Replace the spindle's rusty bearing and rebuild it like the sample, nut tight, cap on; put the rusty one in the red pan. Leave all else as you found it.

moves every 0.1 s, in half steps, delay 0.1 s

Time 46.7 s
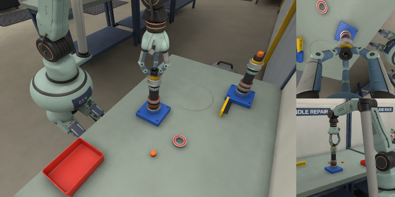C542 R510586385500600500422500562030t500477647i520511646m481511647e434505422

R499500499500552500500t500497500i502502500m497502500
R500500500500582500500t500496500i504503500m496502500
R500500500500602500500
R500500500500610500500i502501500
R500500500500614500500m498501500
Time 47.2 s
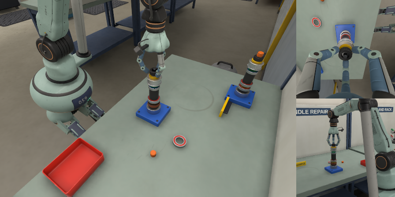C542 R510586385500600500468500595038t500472647i524513647m477514647e433505422

R500500500501616501500i500501500
R500500500501614501500m499500500
R500500500500614500500
R500500500500614500500
R500500500500614500500
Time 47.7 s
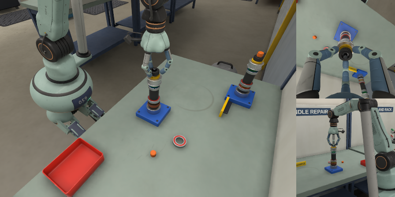C542 R510586385500600500568500573041t500472647i524514647m475514647e433505422

R500500500500614500500
R500500500500616500500
R500500500501616501500
R500500500501614501500
R500500500500614500500
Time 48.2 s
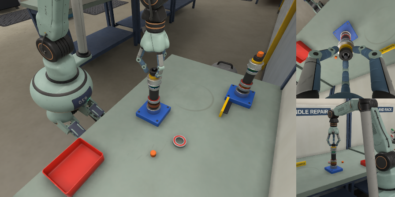C542 R510586385500600500597500475041t500472647i525514647m475514647e434505422

R500500500500614500500
R500500500500614500500
R500500500500614500500
R500500500500614500500
R500500500500614500500
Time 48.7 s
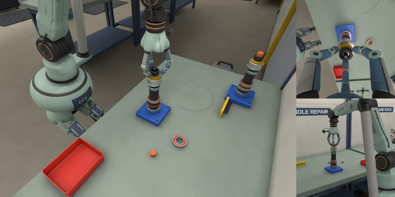C542 R510586385500600500524500403041t500472647i525514647m475514647e433505422

R500500500500616500500
R500500500500614500500
R500500500501614501500
R500500500501614501500
R500500500500616500500
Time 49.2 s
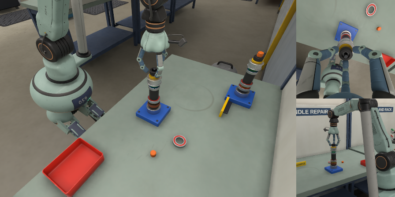C542 R510586385500600500426500433041t500472647i525514647m475514647e434505422

R500500500499606501500
R500500500500566500500
R500500500500524500500
hold
hold
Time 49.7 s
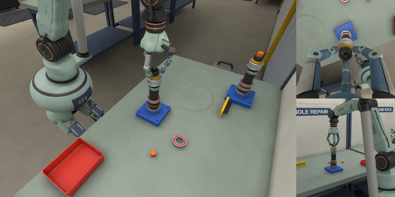C542 R510586385500600500400500500041t500472647i525514647m475514647e433505422

Rt500506500i496497500m505497500
hold
Rt500506500i496497500m505497500
R500500500500492500500t500501499i495498500m505497500
R500500500500452500500t500505498i496498498m504498498
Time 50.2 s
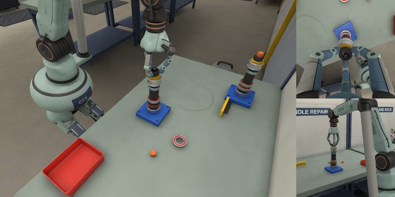C542 R510586385500600500400500499033t500475648i522512647m479512647e434505422

R500500500500412500500t500510496i491494496m509495495
R500500500500392500500t500514495i487491493m514493493
R500498500500388500500t500513495m514493493
R500498500500388500500i488490494
R500498500501388499500
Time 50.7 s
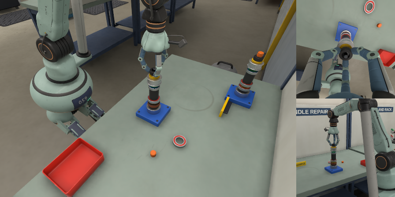C542 R510586385500600500435500424030t500477647i520513646m480511646e434505422

R500498500501390499500
R500498500499390499500
R500498500499388499500
R500498500500388500500
R500498500500390500500
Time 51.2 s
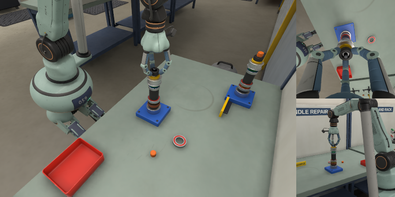C542 R510586385500600500534500406030t500477647i520513646m480511646e433505422

R501498501500388500500
R501498501500388500500i489489493
R500498500500388500500
R499498501500386500500
R499498501500388500500
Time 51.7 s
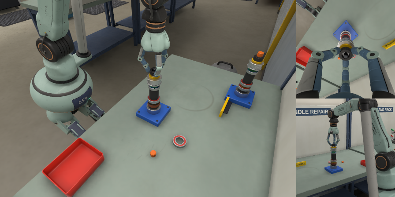C542 R510586384500600500598500482029t500477647i520512646m481511646e434505422

R500500503500388500500
R500500503500396500500
R499496501500434500500
R499492501
hold
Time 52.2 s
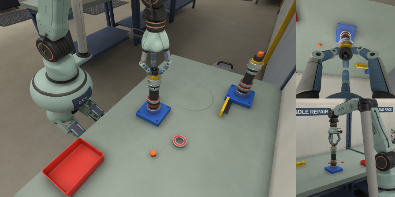C542 R510585385500600500581500559029t500477647i520512646m481511646e433505422

hold
hold
R500474500t500513495i486489493m515492493
R499450499t500514494i486489492
R493446493i485489492
R488454481500502500500m514491493
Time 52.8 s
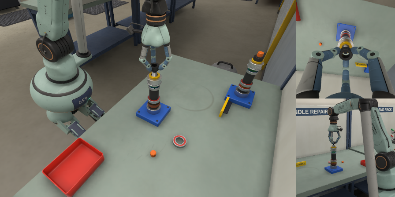C542 R510579385500600500581500559029t500477647i521511646m482512646e433505422

R479480464
R470510450500502500500
R462536438
R456552432500504500500
R456566432
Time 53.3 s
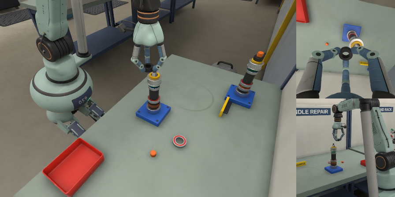C542 R503577374501600500582500558029t500477647i521511646m481511646e431504420

R461574436
R467582445499502501500
R470588453
R475594463
R483598471
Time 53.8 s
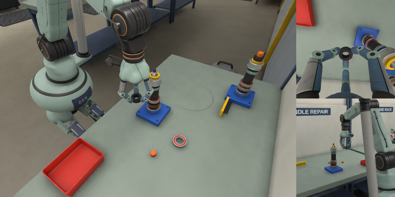C542 R493598358500600500583500556029t500477647i521511646m481511646e433507413

R488600481
R492604488
R495602493
R497598497
R500580500
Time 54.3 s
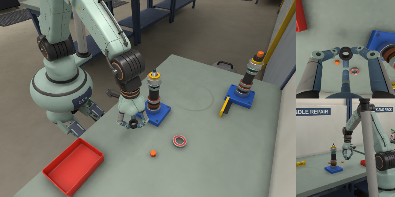C542 R490626353500600500583500556029t500477647i521511646m481511646e440515404

R500560503
R499540501
R500526500
R500514500
Rm513490493
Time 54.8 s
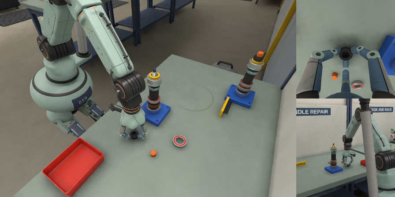C542 R490642353500600500583500556029t500477647i521511646m481511646e445521399

hold
hold
R500500500t500507498i492494497m507495497
R500498500t500501500i500499500m501500500
R500496500t500498500i502501500m498501500
R500494500t500496500i504502500m497502500
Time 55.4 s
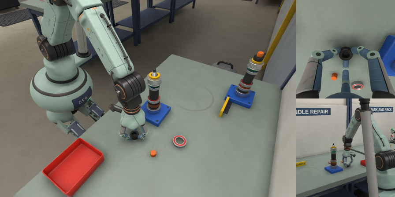C542 R490642353500600500583500556030t500477647i521512646m481512646e445521399

R500488500t500489499i509505499m491505499
R500480500t500481499i516510500m483509500
R500464500t500485499i512507500m485508500
R500446500t500491500
R500422500m496502500
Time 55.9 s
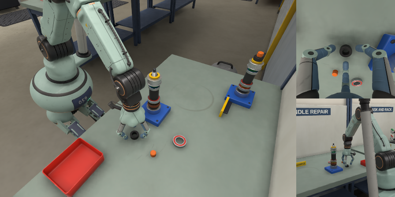C542 R490637353500600500583500556062t500460646i534520646m467519646e443519401

R501404501
R505396507
R508394512
R514398521
R518400528
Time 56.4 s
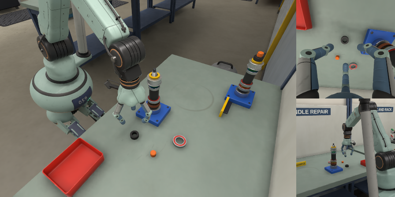C542 R491612354500600500583500556068t500457647i536521646m463521646e436510409

R524404539
R529410546
R535418554
R541426562
R545434569
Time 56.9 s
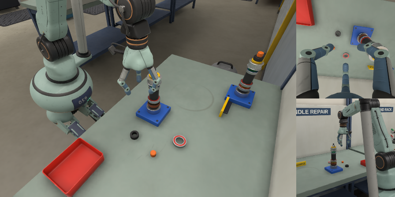C542 R498586365500600499583500556068t500457647i536521646m463521646e431505418

R544446571
R538464562
R530488550
R521522533
R513554518
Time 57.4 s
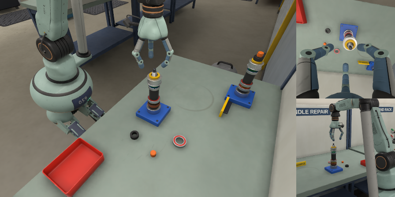C542 R508574381500600499583500556068t500457647i536521646m463521646e432504422

R505580507
R501596501
R500588500
R500572500
R500552500
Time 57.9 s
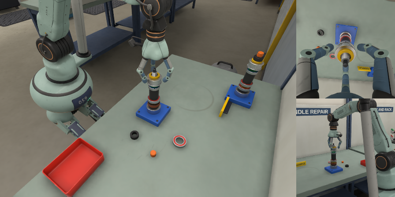C542 R510595385500600500583500556068t500457647i536521646m463521646e436506421

R500534500
R500516500
hold
hold
R500502500t500506500i495497500m505497500
R500504500t500512500i490494500m510494500
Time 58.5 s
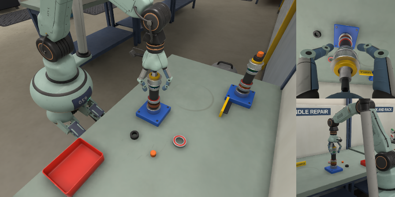C542 R510603385500600500583500556068t500457647i536521646m463521646e438508420

Rt500512500i490494500m510494500
Rt500512500i490494500m510494500
Rt500505500i496498500m504498500
Rt500509497i489494496m510494496
Rt500521490i475486486m526485486
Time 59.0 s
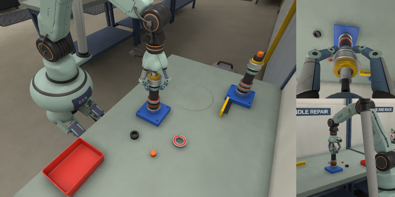C542 R510603385500600500583500556043t500470647i526515647m474515647e438508420

R500502500t500533481i462478472m538478472
R500500500t500533480i462478471m539477471
R500496500t500532482i462478472m538477472
R501484501
R501468501500502500500
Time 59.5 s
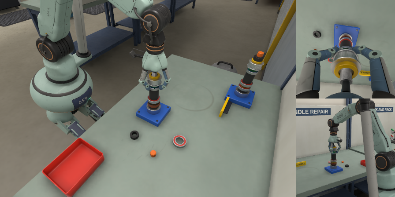C542 R510603385500600500583500556039t500473645i524514645m476515645e438508420

R500444500m537477472
R499426501
R499404501
R500396500
R504402501
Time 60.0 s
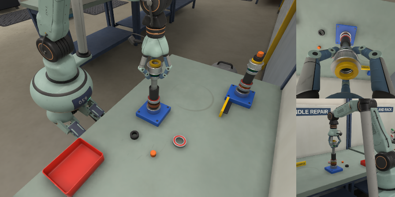C542 R510587385500600500583500555039t500473645i523514645m476514645e434506422

R510424504
R527466509
R543496515
R564524522
R577544525
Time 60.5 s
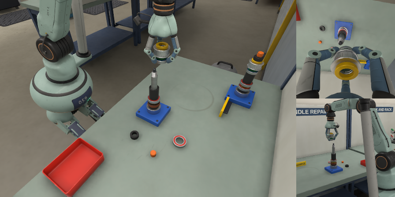C542 R517575387500600500583500555038t500473645i523514645m476514645e436507422

R580562528
R576572527
R567580524
R560590520
R549596518
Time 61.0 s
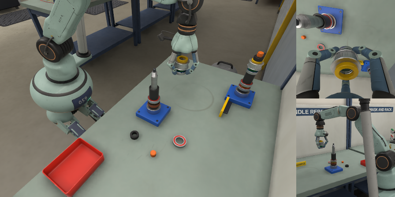C542 R538594394499600500583501555038t500473645i523514645m476514645e454519420

R537600513
R527602509
R519606506
R509606503
R501604501
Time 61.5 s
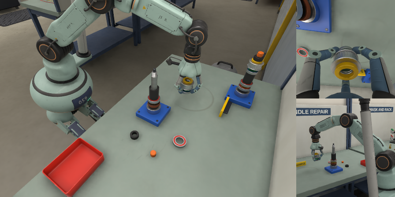C542 R546622397499600500583500555038t500473645i523514645m476514645e466531419

R500586500
R500564500
R499542499
R499528499
R500512500
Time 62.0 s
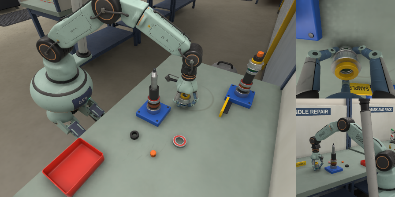C542 R546642397500600500583500555038t500473645i523514645m476514645e472539417

R500502500
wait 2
Rt500517493i479487489m521487489
R500498500t500499500i499500500m501500500
R500496500t500498500i502501500m498501500
R500496500t500496500i503502500m497502500
R500494500t500490500i509505500m491505500
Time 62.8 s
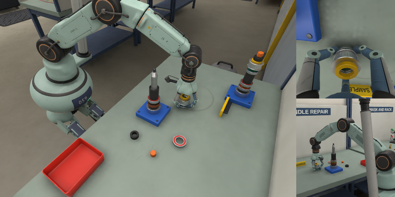C542 R546642397500600500583500555044t500471646i525515646m474516646e472540417

R500492500t500483500i515508500m486508500
R500486500t500487501i512506501m489506501
R500476500
R500458500
R499440501
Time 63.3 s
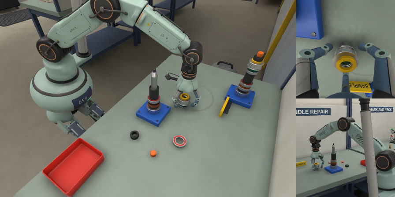C542 R546638397500600500583500555073t500455647i539522646m461523646e471538417

R499418501
R494402500
R479410502494500500500
R459432506487500499500
R432458511473500500500
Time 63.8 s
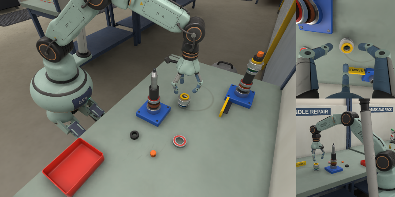C542 R543616397501600497583501555074t500455647i539522647m461523646e464528420

R409478516460500499500
R393488521452500496500
R392494520450500498500
R408500505457500499500
R432510486470500500500
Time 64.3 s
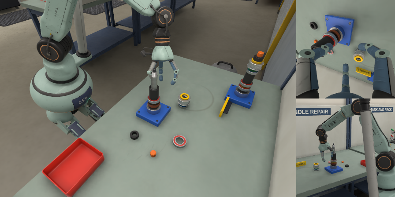C542 R518610401504591460583520552074t500455647i539522647m461523646e443509430

R460524460483502501500
R479532443
R494540451
R500542470
R501538487
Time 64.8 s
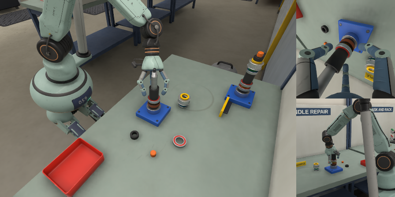C542 R510618390503587450584525549074t500455647i539522647m461523646e441508429

R500530497
R500520500
R500510500
hold
hold
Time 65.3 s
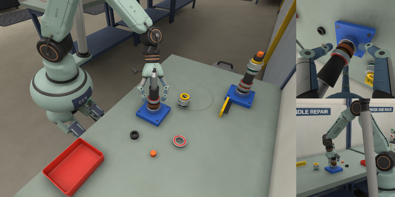C542 R510624389503587450584525549074t500455647i539522647m461523646e445510428

hold
Rt500521500i490495500m515491501
Rt500518503m511494503
Rt500519503m511493503
Rt500518502m511493503
Rt500521499i499499500m512490501
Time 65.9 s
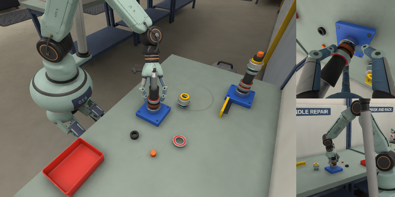C542 R509624389503586450584525548056t500466651i530518647m466521650e445510428

Rt500527495m514488499
Rt500525494m514487498
Rt500523494
Rm514485497
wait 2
R503508503
R499512504
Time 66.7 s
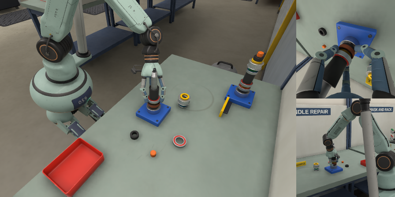C542 R509624388503586450584525548053t500470653i530517647m467522653e445510428

hold
R502502504
R502492504
R502480504
R502468504
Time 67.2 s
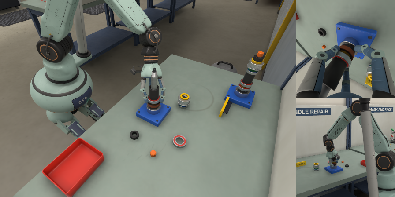C542 R508624388503587450584525548052t500474653i530517647m465522654e444510427

R503454506
R503444506m515483496
R505438507499498499500m515482496
R505444507
R505454507m515483496
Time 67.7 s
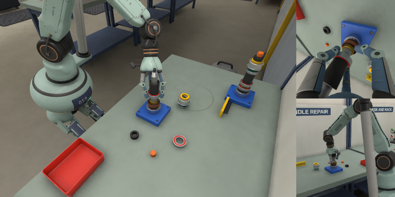C542 R508615388502587451584525549052t500475653i530517647m465524654e439507428

R505470507
hold
hold
hold
R505482507
R505478507
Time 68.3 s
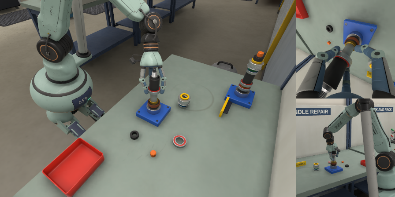C542 R508611388502587451584525549052t500475653i530517647m465524654e437505429

hold
hold
hold
R502494504t500513496m512489498
R500498500t500504499m504496500
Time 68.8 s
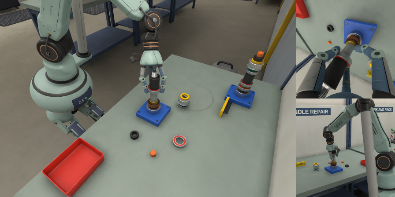C542 R508610388502587451584525549052t500475653i530517647m465524654e436505429

R500498500t500499500i501501500m499500500
R501498501501500499500t500496500i503502500m497501499
R503496497516500501500t500494499i505503500m496502498
R504490490533500503500t500483494i514508500m496500494
R506488481548500504500t500476491i520511500m494500493
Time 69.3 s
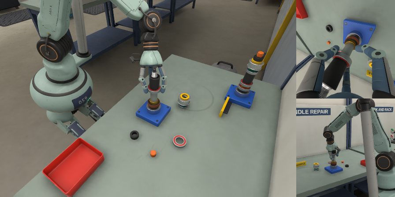C542 R508610388503589455584523550058t500471653i532519647m463526653e436505428

R511486480560498503500t500486495i515508500m498497495
R509488484550498502500t500497498i506503499m501497497
R508496488535498503500t500505501i497498500
R504498493521500501500i493496500m503498500
R501500496511500500500i492496500m502498500
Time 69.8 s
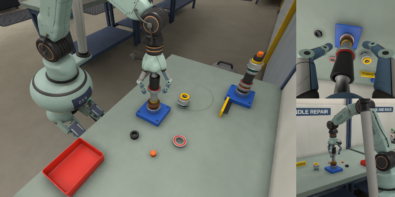C542 R510607385500600495583503556080t500455646i547527647m461523646e438508421

Rt500501500i491495500
R500500500501500501500m501499500
hold
hold
Rt500506500i495497500m505497500
